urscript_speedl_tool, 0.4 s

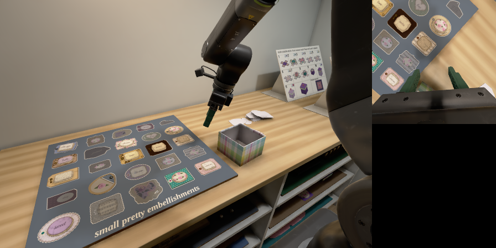R 78 301 576, -29 95 12, 25 -4 97, 66. Base. Camera 403, -1 49 87, 100 1 0

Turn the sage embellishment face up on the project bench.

speedl(in_tool([-0.188, 0.222, -0.050, 0.23, 0.29, -0.73]), a=5)
rq_move(103)
set_base([0.000, 0.000, 0.000])
